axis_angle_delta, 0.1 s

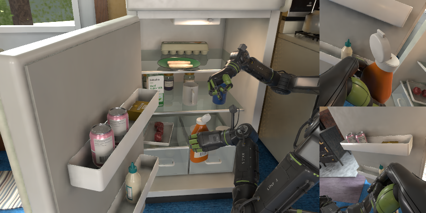R 426 54 842, -51 60 -62, 77 63 -1, 0, tips 21 44 80, 17 48 125, 6 43 74, -10 41 66, -23 39 60. L 487 86 646, 68 -44 -58, -56 -83 -2, 70, tips 14 2 125, 20 -82 125, 4 -85 125, -13 -83 122, -27 -80 109. Camera 12 910 1237, 58 -69 -43, -77 -64 0

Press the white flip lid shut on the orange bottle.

right position: -1.0 1.5 -2.8; rotation: -0.19 -0.40 0.90 3.6; thumb: 0.1 -0.1 0.0; index: 0.0 0.1 0.0; middle: 0.0 0.0 0.0; ring: 0.0 0.0 0.1; little: 0.0 0.0 0.0
left position: -1.9 -2.2 0.6; rotation: -0.05 0.06 -1.00 6.5; gripper: 5.5; thumb: 0.1 -3.1 0.0; index: 0.0 2.0 -0.3; middle: 0.1 1.2 -0.2; ring: 0.1 0.6 -0.1; little: 0.0 0.0 0.0
